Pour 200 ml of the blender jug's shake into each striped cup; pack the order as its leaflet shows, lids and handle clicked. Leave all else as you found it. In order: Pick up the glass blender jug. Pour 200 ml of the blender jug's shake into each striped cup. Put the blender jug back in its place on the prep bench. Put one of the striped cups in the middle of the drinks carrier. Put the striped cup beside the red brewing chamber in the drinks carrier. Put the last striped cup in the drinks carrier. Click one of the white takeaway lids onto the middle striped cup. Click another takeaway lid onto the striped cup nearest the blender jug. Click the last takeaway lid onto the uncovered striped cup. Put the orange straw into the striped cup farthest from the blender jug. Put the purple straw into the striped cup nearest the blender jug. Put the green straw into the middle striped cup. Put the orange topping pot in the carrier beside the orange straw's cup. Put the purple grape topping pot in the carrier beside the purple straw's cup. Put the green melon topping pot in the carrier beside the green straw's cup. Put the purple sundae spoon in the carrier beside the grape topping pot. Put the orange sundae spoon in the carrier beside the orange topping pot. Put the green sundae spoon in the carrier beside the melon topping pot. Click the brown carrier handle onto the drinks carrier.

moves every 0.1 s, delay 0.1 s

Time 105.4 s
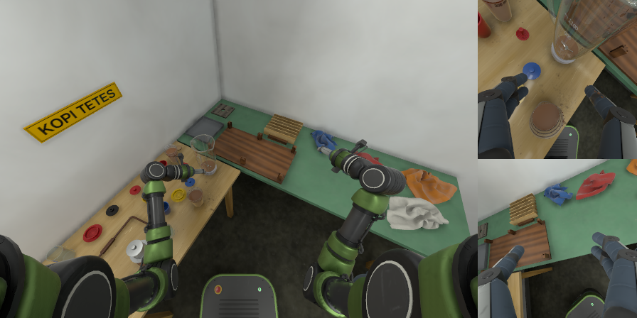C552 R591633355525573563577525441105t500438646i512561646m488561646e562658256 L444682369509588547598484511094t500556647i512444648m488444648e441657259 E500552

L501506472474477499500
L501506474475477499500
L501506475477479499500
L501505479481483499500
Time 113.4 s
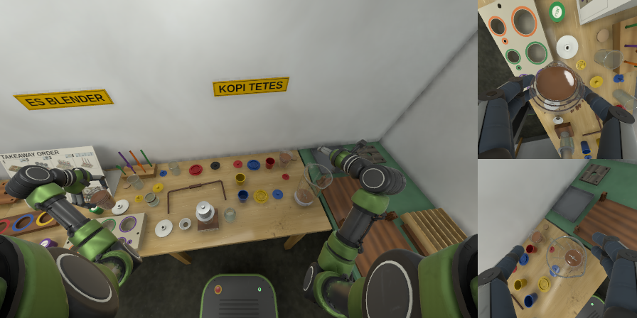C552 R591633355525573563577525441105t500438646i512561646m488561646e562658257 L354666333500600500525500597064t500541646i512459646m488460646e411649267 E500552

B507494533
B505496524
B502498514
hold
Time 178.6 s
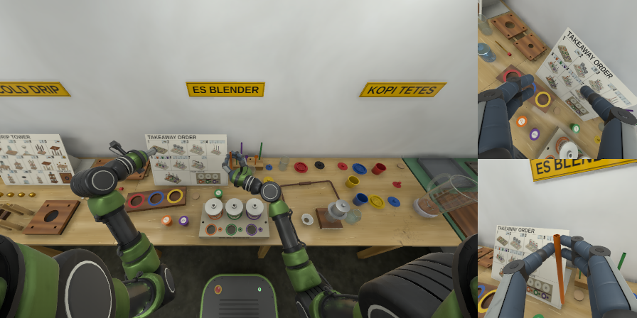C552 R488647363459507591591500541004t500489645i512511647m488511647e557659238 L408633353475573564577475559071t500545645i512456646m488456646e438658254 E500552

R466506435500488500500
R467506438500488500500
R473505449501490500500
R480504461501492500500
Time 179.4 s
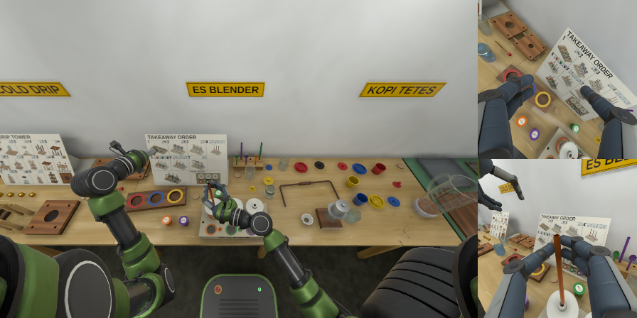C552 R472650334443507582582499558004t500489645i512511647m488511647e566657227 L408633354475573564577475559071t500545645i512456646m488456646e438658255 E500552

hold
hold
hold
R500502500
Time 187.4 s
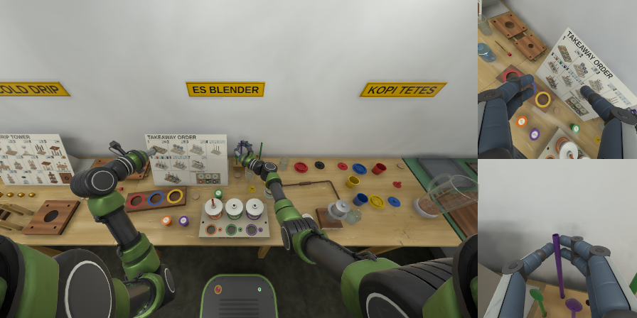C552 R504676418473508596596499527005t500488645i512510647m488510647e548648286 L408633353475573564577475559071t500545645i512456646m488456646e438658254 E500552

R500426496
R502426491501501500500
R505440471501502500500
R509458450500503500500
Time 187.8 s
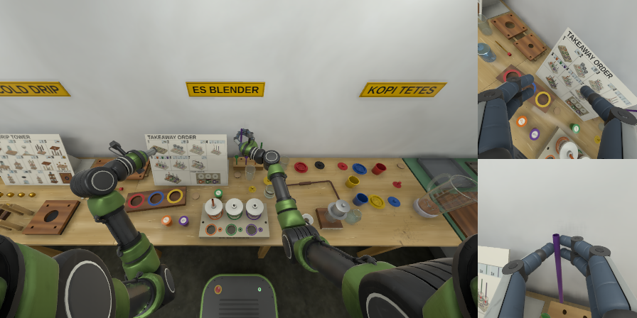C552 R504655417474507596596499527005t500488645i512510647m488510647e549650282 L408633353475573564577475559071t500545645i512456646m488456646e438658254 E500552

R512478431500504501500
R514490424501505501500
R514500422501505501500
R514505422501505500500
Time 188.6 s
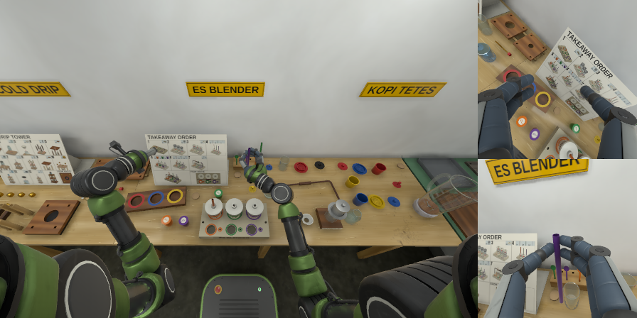C552 R512647368484507598599499516005t500488645i512510647m488510647e558658229 L408633353475573564577475559071t500545645i512456646m488456646e438658254 E500552

R513507424500505500500
R512506428500504500500
R511505441501503500500
R508504456501503500500
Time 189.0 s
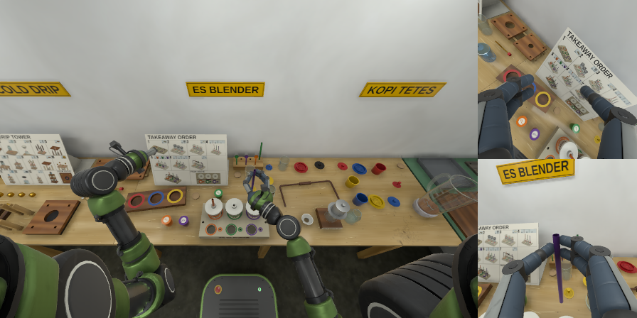C552 R517650342489508599599499511005t500488645i512510647m488510647e568650205 L408633354475573564577475559071t500545645i512456646m488456646e438658255 E500552

R505503475
R502501488
Rt500508497i500493497
hold
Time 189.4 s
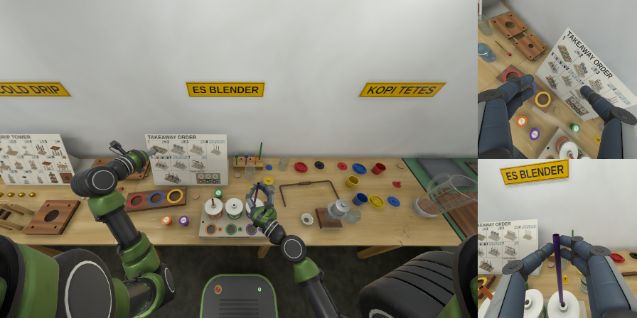C552 R518651334491507599600499509005t500488645i512510647m488510647e572646199 L408633354475573564577475559071t500545645i512456646m488456646e438658255 E500552

hold
hold
hold
hold
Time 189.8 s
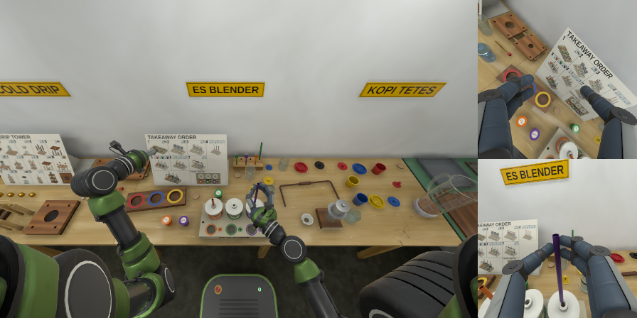C552 R518651334491507599600499509005t500488645i512510646m488510647e572646199 L408633354475573564577475559071t500545645i512456646m488456646e438658255 E500552

hold
R499500500
hold
hold
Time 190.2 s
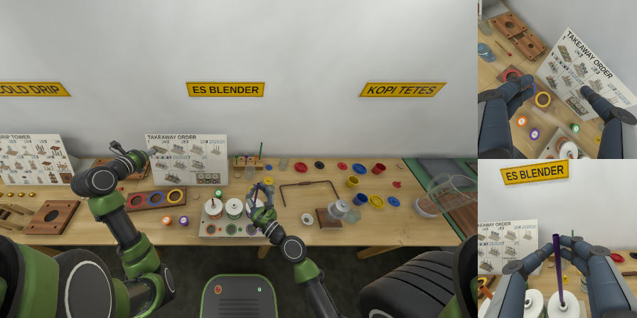C552 R518651334491507599600499509005t500488645i512510646m488510647e572646200 L408633354475573564577475559071t500545645i512456646m488456646e438658255 E500552

R500500499
hold
hold
hold
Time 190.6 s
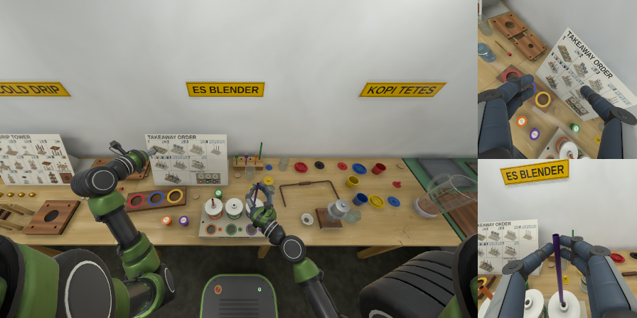C552 R518651334491507599600499509005t500488645i512510646m488510647e573646200 L408633354475573564577475559071t500545645i512456646m488456646e438658255 E500552

hold
hold
hold
hold
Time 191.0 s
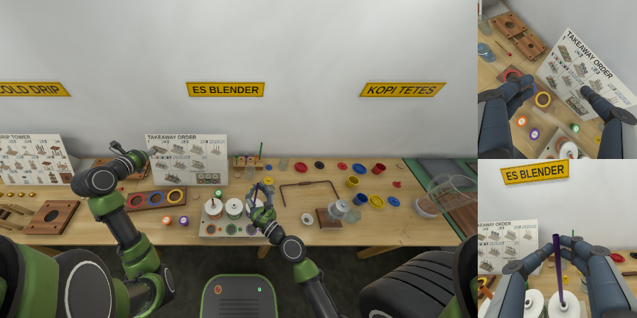C552 R518651334491507599600499509005t500488645i512510646m488510647e573646200 L408633354475573564577475559071t500545645i512456646m488456646e438658255 E500552

R502501498
R503503498
R504505498
R503505498
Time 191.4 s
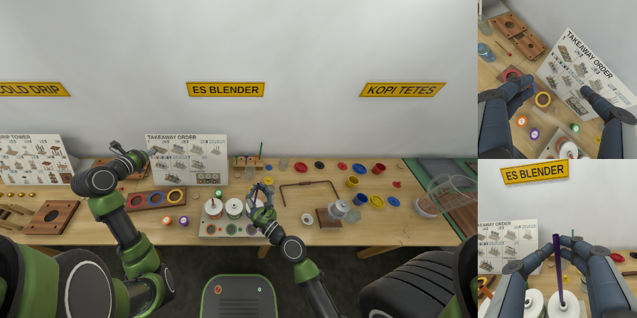C552 R519651333491507599600499509005t500488645i512510646m488510647e572646199 L408633354475573564577475559071t500545645i512456646m488456646e438658255 E500552

R502505498
R501506499
R501507499
R501507499
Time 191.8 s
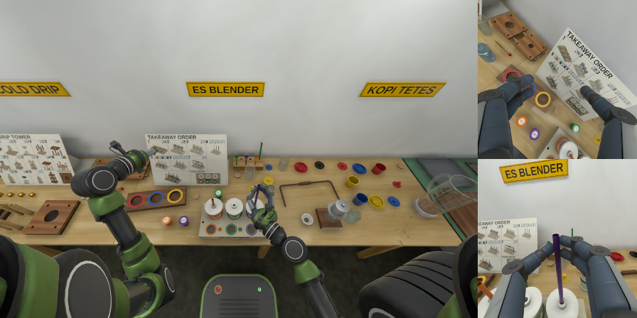C552 R519654333491507599600499509005t500488645i512510646m488510647e572646199 L408633354475573564577475559071t500545645i512456646m488456646e438658255 E500552

R500505499
hold
hold
hold
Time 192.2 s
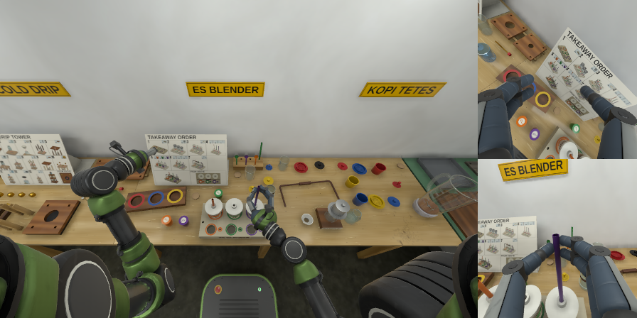C552 R519655333491507599600499509005t500488645i512510646m488510647e572646199 L408633354475573564577475559071t500545645i512456646m488456646e438658255 E500552

R500508500
R499518500499500500500
R499529500499500499500
R499536500
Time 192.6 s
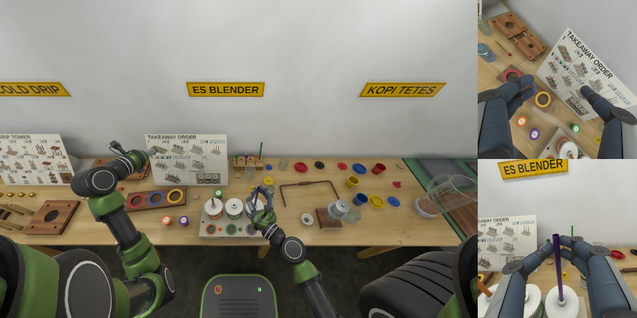C552 R519659333491507599600499509005t500488645i512510646m488510647e572646199 L408633354475573564577475559071t500545645i512456646m488456646e438658255 E500552

R500542500
R500544500
R500540499
R500533499
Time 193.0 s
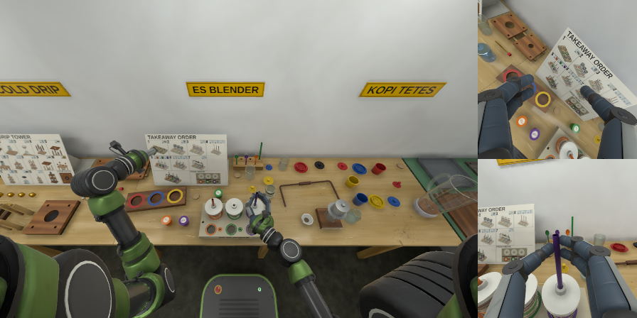C552 R519673334491508599600498509005t500488645i512510646m488510647e571648202 L408633354475573564577475559071t500545645i512456646m488456646e438658255 E500552

R500523498
R500515499
hold
hold
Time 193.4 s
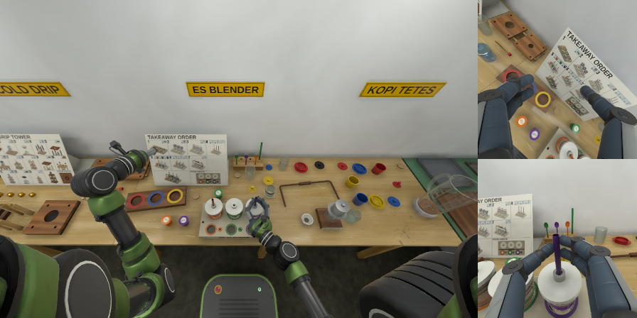C552 R519681334491508599600498509005t500488645i512510646m488510647e570649204 L408633354475573564577475559071t500545645i512456646m488456646e438658255 E500552

R501500499
hold
hold
Rt500506498i500494498m500493498
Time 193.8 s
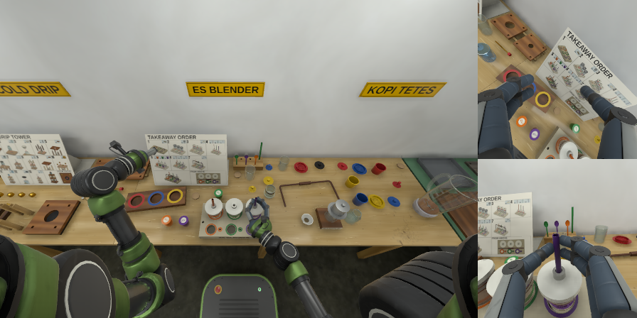C552 R519682334491508599600498509005t500488645i512510646m488510647e570649204 L408633354475573564577475559071t500545645i512456646m488456646e438658255 E500552

R500499498t500502499i500498499m500498499
Rt500499500i500501500m500501500
R500496496t500498500i500502500m500502500
R501487488t500497500i500504500m500503500
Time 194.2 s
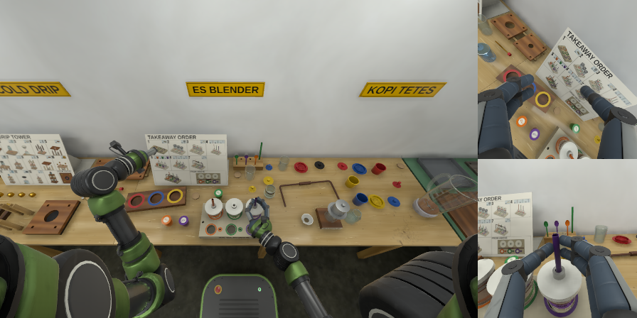C552 R519682333491508599600498509008t500486646i512511647m488511648e571648203 L408633354475573564577475559071t500545645i512456646m488456646e438658255 E500552

R502476481t500496500i500505500m500504500
R504465489t500489500i500512500m500513499
R506460506501500501500t500486500i500515500m500517499
R506465531m500514499
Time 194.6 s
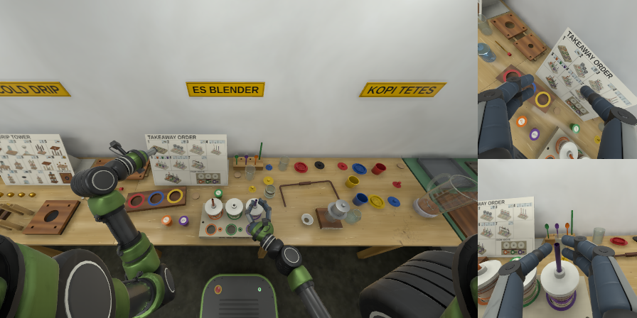C552 R519673329491508599600498509022t500479646i512519647m488518647e573645198 L408633354475573564577475559071t500545645i512456646m488456646e438658255 E500552

R506476552501500501500
R508486566
R511492572
R514496573
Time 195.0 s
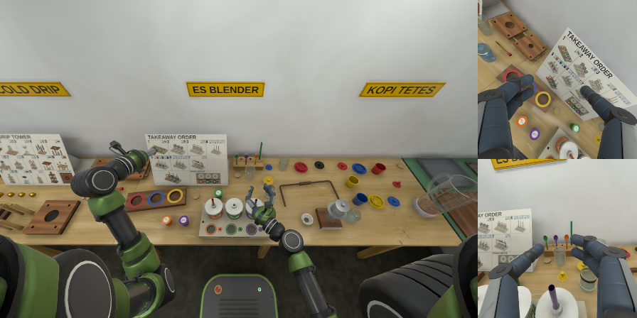C552 R522665347491507599600499509041t500470646i512528647m488529647e561653212 L408633354475573564577475559071t500545645i512456646m488456646e438658255 E500552

R516499572
R515504571
R513509571
R511516570499499500500
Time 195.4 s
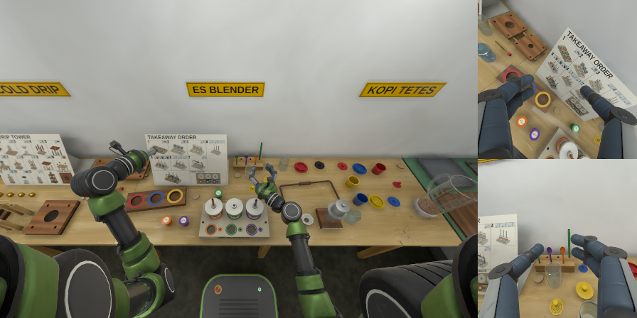C552 R527665372491507599600499509042t500470646i512529647m488529647e556659235 L408633354475573564577475559071t500545645i512456646m488456646e438658255 E500552

R511522569
R511529564
R511533556
R509532542
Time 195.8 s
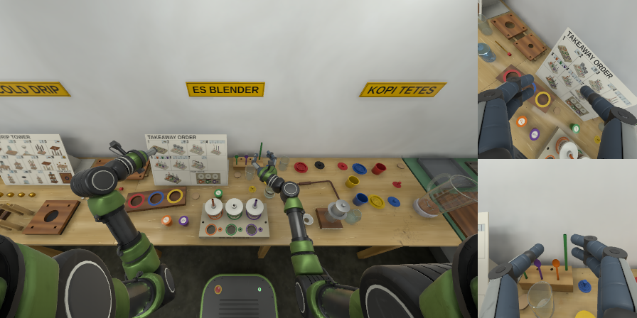C552 R530674396490507599599499510042t500470646i512529647m488529647e555658259 L408633353475573564577475559071t500545645i512456646m488456646e438658254 E500552

R508528527
R505517513
R502508504
R500501500500501501500
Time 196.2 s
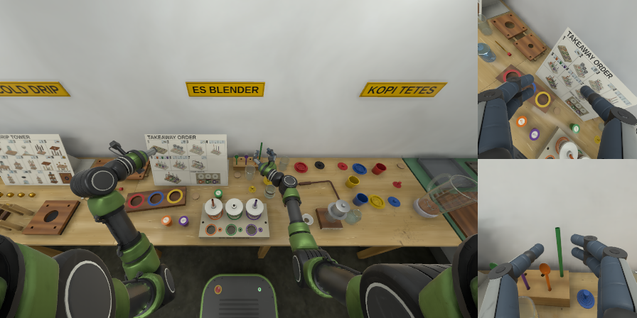C552 R533682405490507599599499510042t500470646i512529647m488529647e555655268 L408633353475573564577475559071t500545645i512456646m488456646e438658254 E500552

hold
hold
hold
hold
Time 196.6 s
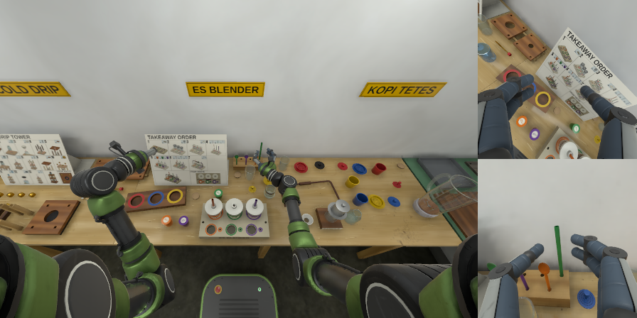C552 R533683406491507599600500509042t500470646i512529647m488529647e555655268 L408633353475573564577475559071t500545645i512456646m488456646e438658254 E500552

R500500506t500506500i500495500m500495500
R499500513
R498500521500500499500t500506500i500495500m500495500
R498501523t500506500i500495500m500495500
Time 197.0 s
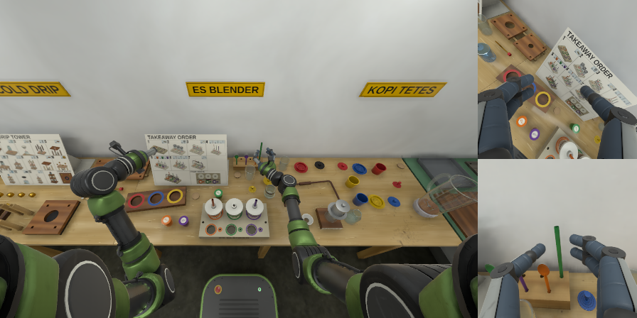C552 R532683408491507599600500509033t500475646i512525647m488525647e555654273 L408633353475573564577475559071t500545645i512456646m488456646e438658254 E500552

R498501522t500506500i500495500m500495500
R499501518t500506500i500495500m500495500
R499500513t500506500i500495500m500495500
R500500508t500506500i500495500m500495500
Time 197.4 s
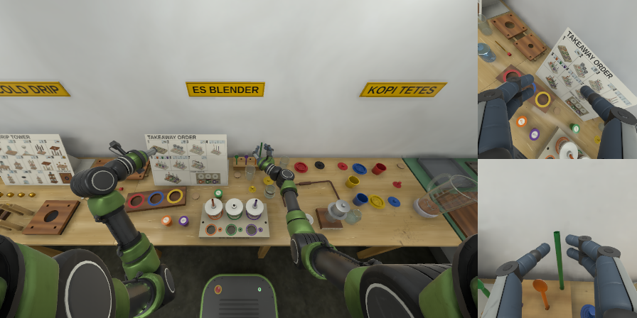C552 R532684416491507599600499509021t500482646i512520647m488520647e555651280 L408633353475573564577475559071t500545645i512456646m488456646e438658254 E500552

R500499504t500506500i500495500m500495500
Rt500506500i500495500m500495500
Rt500506500i500495500m500495500
Rt500506500i500495500m500495500
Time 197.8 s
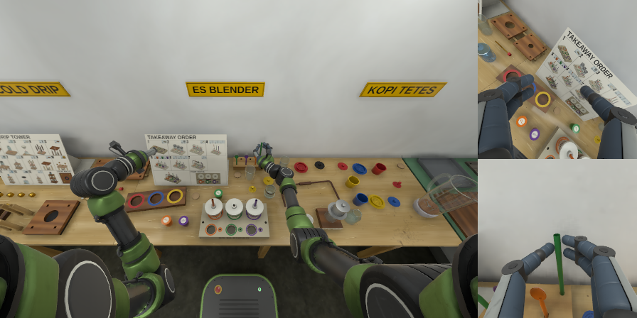C552 R531684418491507599600499509009t500489646i512514647m488515647e555650282 L408633353475573564577475559071t500545645i512456646m488456646e438658254 E500552

Rt500501500i500499500m500495500
Rt500504498i500497499m500498499
Rt500507496i500495497m500496497
Rt500510495i500493497m500494497
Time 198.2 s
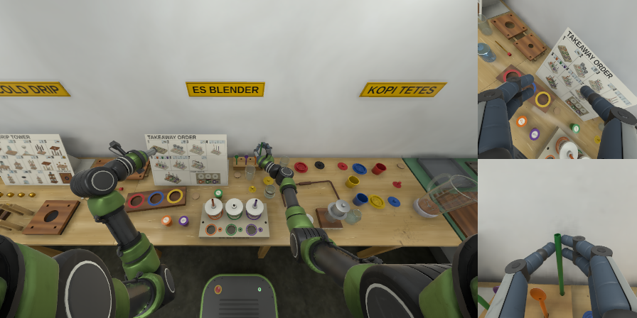C552 R531684418491507599600499509006t500490646i512513647m488513647e555650282 L408633353475573564577475559071t500545645i512456646m488456646e438658254 E500552

hold
R500496499m500493498
R500481499
R500461499i500492497
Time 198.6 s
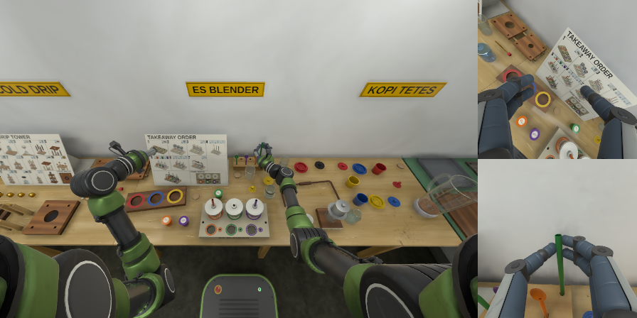C552 R531683418491507599600499509004t500492645i512513647m488513647e555651282 L408633353475573564577475559071t500545645i512456646m488456646e438658254 E500552

R500442499
R500430498
R498423495500499501500
R495425487500498501500
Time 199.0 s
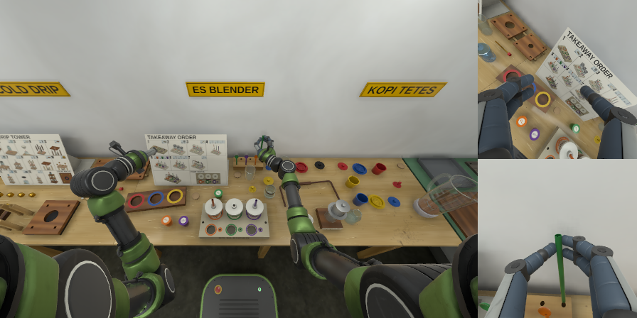C552 R531664418491507599600499509004t500492645i512513646m488513647e555652277 L408633353475573564577475559071t500545645i512456646m488456646e438658254 E500552

R487441468500496500500
R479461447500494500500
R473483431500492500500
R470495424501491500500
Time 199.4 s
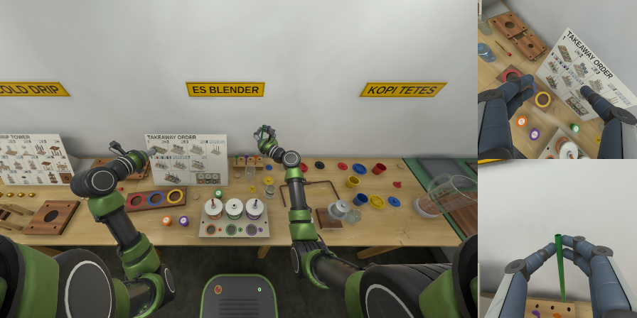C552 R526645406486508599599500514004t500492645i512513646m488513647e554656265 L408633353475573564577475559071t500545645i512456646m488456646e438658254 E500552

R469503423501491500500
R468507424501491500500
R468508425501491501500
R468508425501490501500
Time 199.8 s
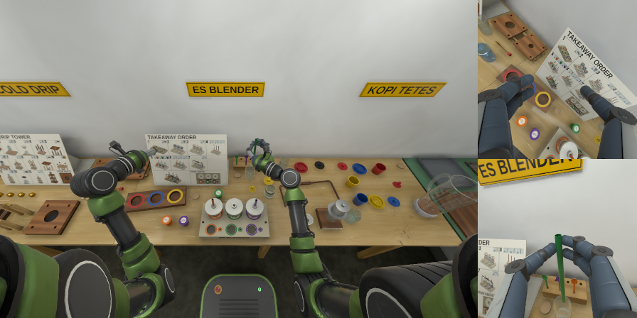C552 R515646380476508597597499524004t500492645i512513646m488513647e555659244 L408633353475573564577475559071t500545645i512456646m488456646e438658254 E500552

R468508424500490501500
R469508424500490500500
R469508425500491500500
R471507429501491500500t500507498m500492497
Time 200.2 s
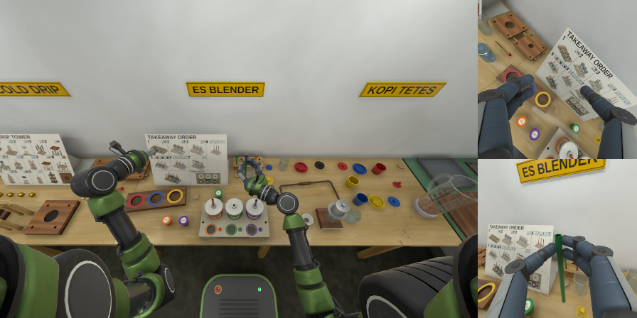C552 R504648354466508594594500535004t500492645i512513646m488513647e560656223 L408633354475573564577475559071t500545645i512456646m488456646e438658255 E500552

R475506441501492500500
R482504455501494500500
R490502474
hold
